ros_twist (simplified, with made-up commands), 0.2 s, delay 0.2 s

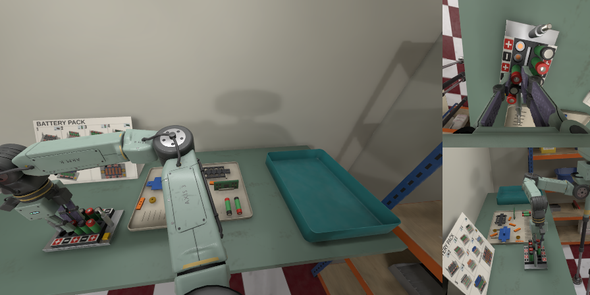R 548 427 93, 0 0 -100, 99 16 0, 19. Base. Camera 243 -11 561, 81 -10 -58, -12 -99 0

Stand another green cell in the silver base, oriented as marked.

twist: {linear: {x: 0.000, y: 0.000, z: -0.003}, angular: {x: 0.00, y: 0.00, z: 0.00}}
gripper: {position: 0.029}
cmd_vel: {linear: {x: 0.000, y: 0.000}, angular: {z: 0.00}}
